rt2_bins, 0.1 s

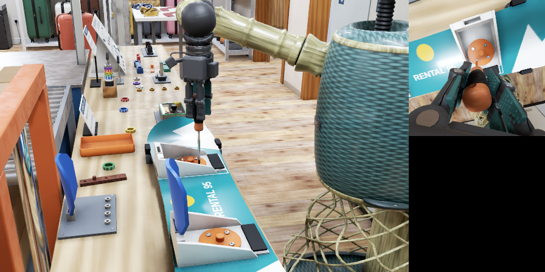R 557 128 216, 0 0 -100, -39 -92 0, 30. Base. Camera 570 1203 600, -2 -92 -39, -100 2 0

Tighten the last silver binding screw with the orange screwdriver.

0 128 128 128 128 128 88 206 128 128 128
